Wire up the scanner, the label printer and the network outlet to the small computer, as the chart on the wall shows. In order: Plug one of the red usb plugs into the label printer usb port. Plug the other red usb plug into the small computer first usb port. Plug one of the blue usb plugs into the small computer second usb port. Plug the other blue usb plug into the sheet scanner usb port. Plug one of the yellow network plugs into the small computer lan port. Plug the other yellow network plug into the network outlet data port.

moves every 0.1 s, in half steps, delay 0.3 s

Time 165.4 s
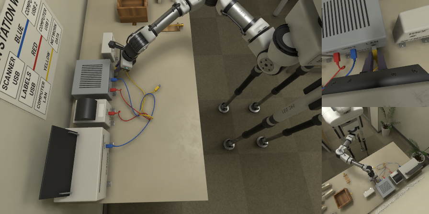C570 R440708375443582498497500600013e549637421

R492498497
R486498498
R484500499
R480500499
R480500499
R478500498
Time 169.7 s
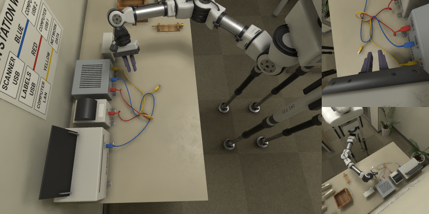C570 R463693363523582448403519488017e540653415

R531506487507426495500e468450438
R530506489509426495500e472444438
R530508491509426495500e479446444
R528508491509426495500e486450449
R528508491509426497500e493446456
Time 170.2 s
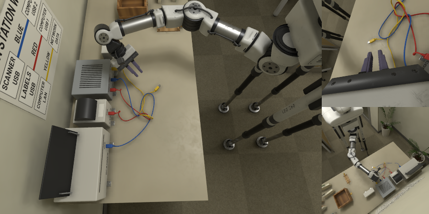C570 R472694359555582481435527429017e527644395

R528510491510426500500e497452467
R528512491510426500500e505464483
R528514491510426500500e506472491
R528516491508426501500e509470497
R528516489508428503500e510468500
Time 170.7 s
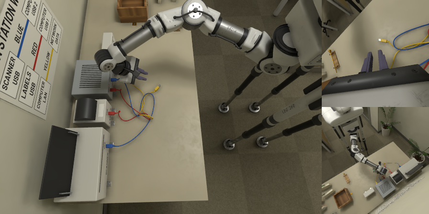C570 R480697357554580525491535407017e525632385

R528520489507428505500e511474506
R528524489507428505500e512486514
R528530489507430505500e511490516
R527536486505436505500e508490512
R522544488503456505500e501500504
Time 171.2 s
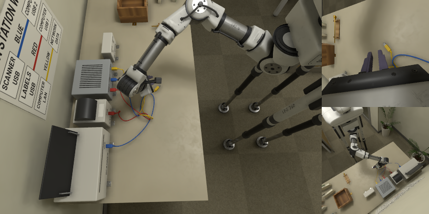C570 R487702354524579557547542422017e528626386

R516548491500480502500e494516501
R509534493
R504514499500500500500
hold
R500500500
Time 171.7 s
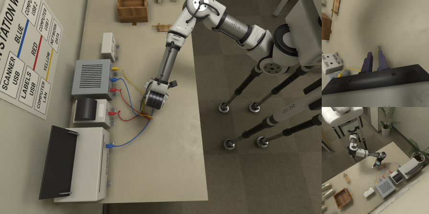C570 R492712352502578563568545443017e528627388

hold
R500508498
R500520498
R498530498498500498500
R498530500497500495500
R498522502495500495500
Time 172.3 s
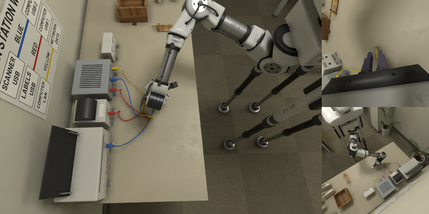C570 R492713352502577563568546443017e527628387

R495510505
R492510509495500495500
R490512510491500490500
R490512509486500485500
R495514507483500481500
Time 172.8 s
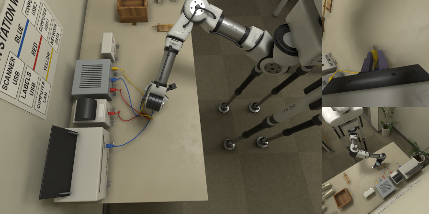C570 R491717352504579562569543442017e527631388

R495510507483506481497e504512515
R497510506481516481500
R500510502481524481500
R500510502481528481497
R500512500481528482500
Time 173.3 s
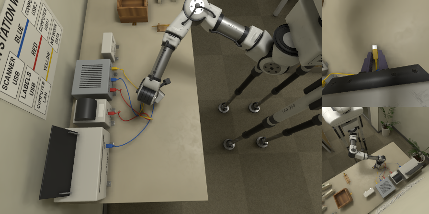C570 R490719354514583553573528437016e527634392

R500512500478528486500
R500512500481522491496
R500510500489512494509
R500510498496504499500
hold
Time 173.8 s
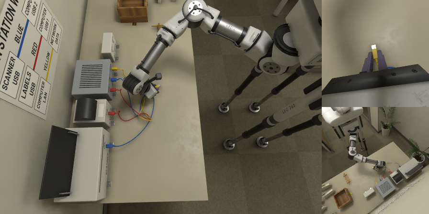C570 R489719354538586533559505419013e528641396

hold
hold
hold
R500504500500502500511
R498498500
hold
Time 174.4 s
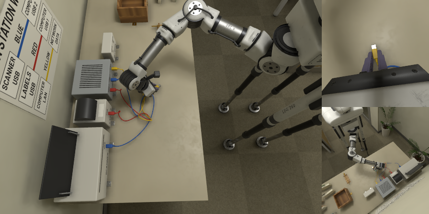C570 R489719354542587527555500416013e528643397

R500494498
R500474500e506476501
R500456500
R500464500
hold
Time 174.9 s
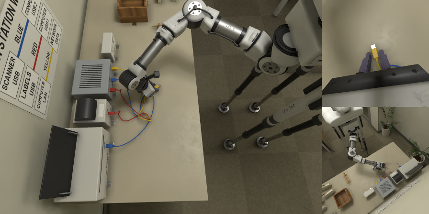C570 R489719354542587527554500416024e529641397

hold
hold
hold
R500488500501494506497
R500482500500490512500
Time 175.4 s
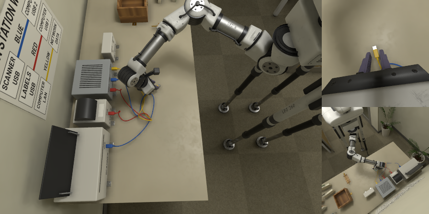C570 R489713354542587527554500416024e529638397

R502490500500490514500
R504508503500494510500
R502512502501496506500
R500506500
hold
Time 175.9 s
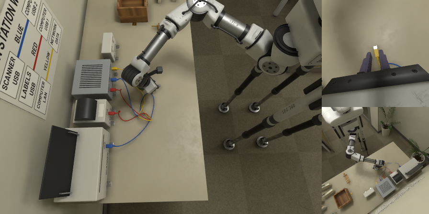C570 R490712354533590529559505419021e531635400

hold
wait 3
R500514500
R500528500e496510497
R502536500e494514497
R500532500498500498500e496514499
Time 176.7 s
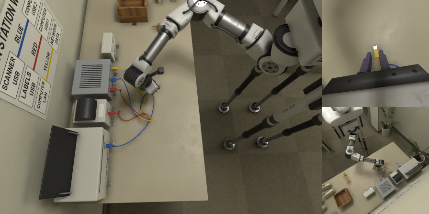C570 R490712354531590530560506420021e531636400

R500520500e498514502
R500508502500500500500e500508502
Re500500500
R500500500500500500497
R500500500500500500496
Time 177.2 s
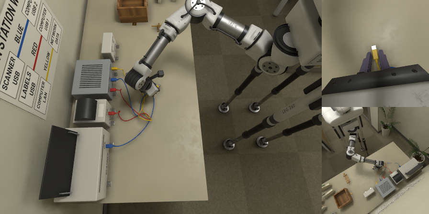C570 R490719354533590529560504420021e530639400

R500500500
R500500500500500500497
hold
R500500500500500500497
hold
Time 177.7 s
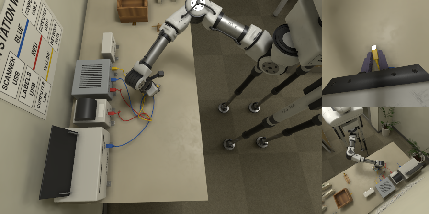C570 R490719354532590529560505420017e530639399

hold
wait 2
R497478504500504500493
R492456509500512500493
R482446519500528500494e509478506
R477450530500544498500e507484505
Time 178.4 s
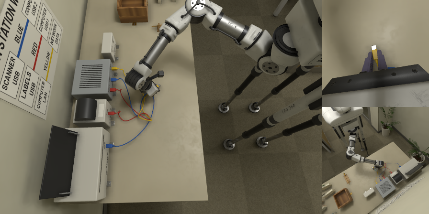C570 R490718354533590529559505419013e531638400

R472458536501554496500e507492507
R473466538500558498500e506500511
R473474538500558498500e508500512
R475478538498556498500e508504514
R475480538498556498500e508504514
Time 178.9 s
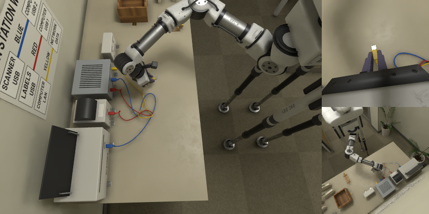C570 R484706361542589515526504403013e533635402

R477482537498556498500e511508518
R479484537500556498500e511506518
R482486535498556498500e515504521
R484488536498556498500e516504523
R484488534498556500500e518500525
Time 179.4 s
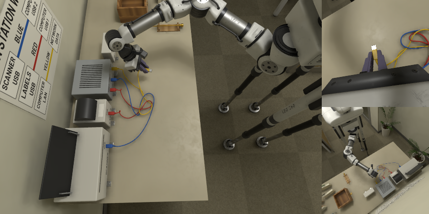C570 R478702370546588494481503402013e534636405

R484490534498556500500e524500528
R486490532498556500500e525498531
R488492533496556499500e529498533
R489492531498556500500
R489492531498558500500
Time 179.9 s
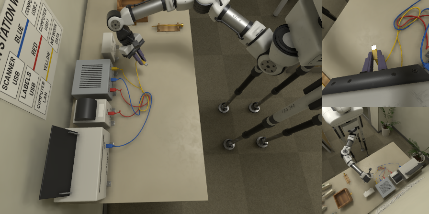C570 R474699379539588471437503423013e539637411

R489492529498558500500
R489494527496556499500
R490494525496556501500e546506540
R490494525498556502500e550502539
R492494525498556502500e553492535
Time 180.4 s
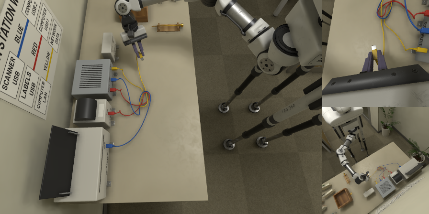C570 R471696387519586453406503467013e549636421

R490494523498556502500e551496533
R490496521498556502500e553504533
R490496521498556502500e550492527
R488494520498556502500e548476518
R487494518497558504500e546476516
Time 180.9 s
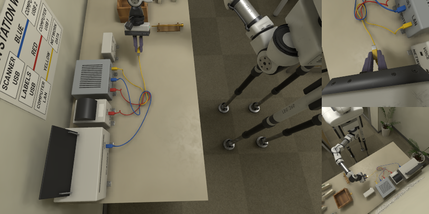C570 R468695393493585448401502516013e562636430

R487496518497558504500e544490518
R487496518497556504500
R485496518498556502500e529480507
R481496515500556502500e520472499
R479498517500556502500e513472496
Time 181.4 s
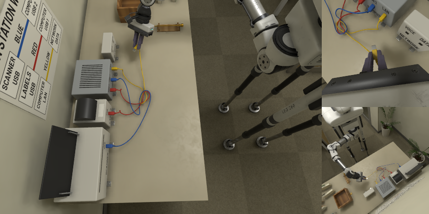C570 R465694397467584457421501562013e573632435

R475498518499556504500e505474493
R475498518499554504500e499478492
R484498509500536502500e497486493
Re497492495
hold
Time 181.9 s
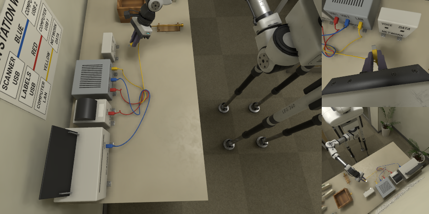C570 R459694401449583477459500591013e576626434

hold
hold
R484500509500522502500e491496494
R468502519500544502500e478494488
R453504526500548502500e464510488
R446506533502538502500e459530493
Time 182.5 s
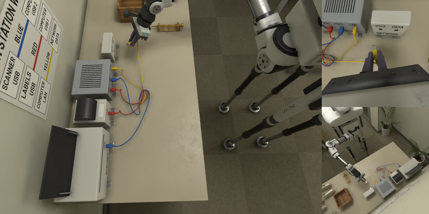C570 R458693402447583481466500594013e575625433

R446512531502522502500e458540495
R454514523e465530492
R474510512
R491504505
hold
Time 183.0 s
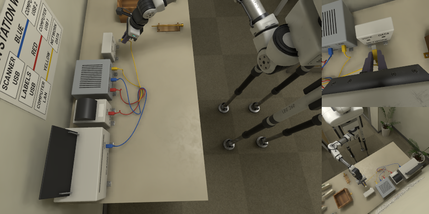C570 R447695408443582498496500600013e567629431

hold
R499510506
R496522513
R495532519500500502500
R494536521
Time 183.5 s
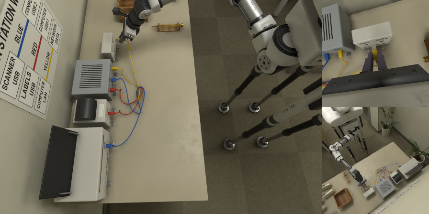C570 R444696410443582498497500600013e564631430

R494536523
R492534521
R491528517
R490520510e490508496
R487508506
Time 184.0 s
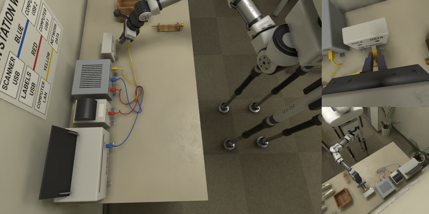C570 R443704414442581498496500600013e564637432

R486500502
hold
hold
R500500500
hold
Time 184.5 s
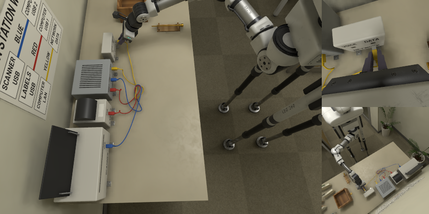C570 R439708416442581498497500600013e561640431

hold
R496500501
R494500501
R488500500
R484500499
R482498499
R480500501
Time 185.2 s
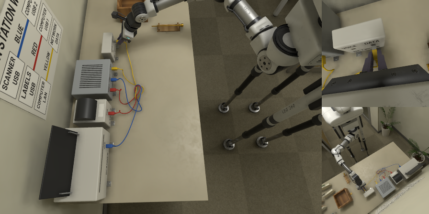C570 R438708417442581498496500600013e560641430

R478500500
R478500500
R478502500
hold
hold
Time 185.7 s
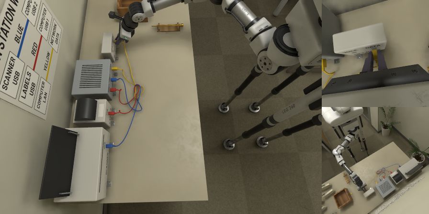C570 R435708416443582498496500600013e557643428

R492502501
R496502501
R500502500
R502500500
hold
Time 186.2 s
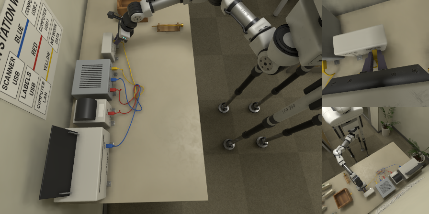C570 R435708416443582498497500600013e557643429

hold
hold
hold
R502500500500500500518
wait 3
R500500500
hold
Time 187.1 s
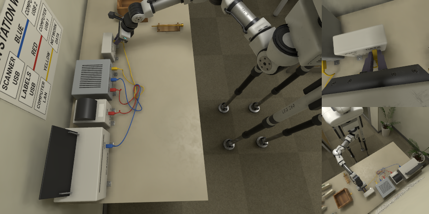C570 R435708416442581498497500600014e557643429

R502488500
R510464500e512472502
R520446501500500500529
R530442501
R544446501498500498500
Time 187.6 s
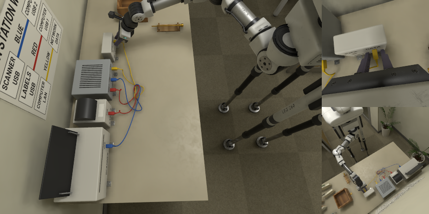C570 R436705416442581498497500600031e558641429

R561444500499500494500e552454515
R573446502499500492500e558450514
R579448501500500490500e564464517
R583458502500500490500e565484521
R583464502500500490500e565504525
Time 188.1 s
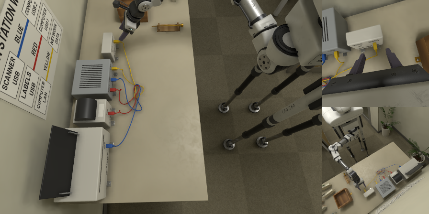C570 R446692417444583498497500600060e567633432

R573470502499500492500e557510522
R557476502
R536488500501500496500
R516494501
hold
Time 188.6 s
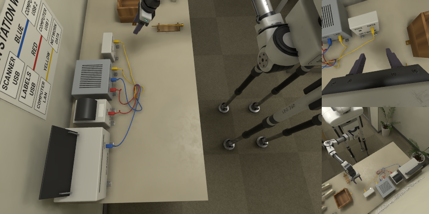C570 R467682417450586498497500600060e585628438

hold
hold
hold
hold
hold
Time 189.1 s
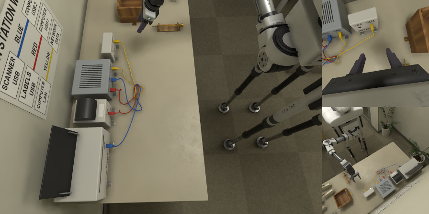C570 R469681418451587499497499600060e587628438

hold
hold
hold
hold
hold
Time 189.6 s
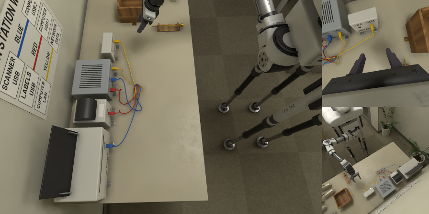C570 R469681418451587499497500600060e586628438

done
